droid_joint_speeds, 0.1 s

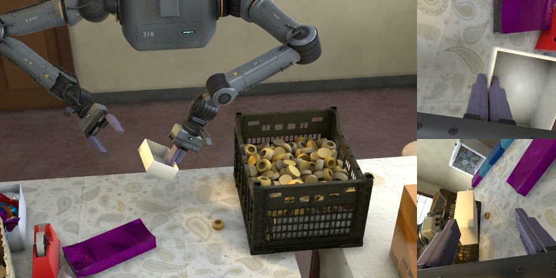R joints 27 84 -91 138 36 -13 -83, 380 -210 211, 80 51 -32, 12 -65 -75, 80. L joints 86 30 -111 111 -33 -17 -5, 455 -28 157, 25 -54 -80, 18 -79 59, 6. Torso joints 419. Camera 1982 -47 1284, -82 7 -56, 10 100 -1

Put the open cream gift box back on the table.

[-0.10, 0.48, -0.01, -0.25, 0.04, 0.65, 0.36, 0.13, 0.04, -0.64, -0.01, -0.19, -0.81, -0.19, 0.77, 1.00, 0.000]
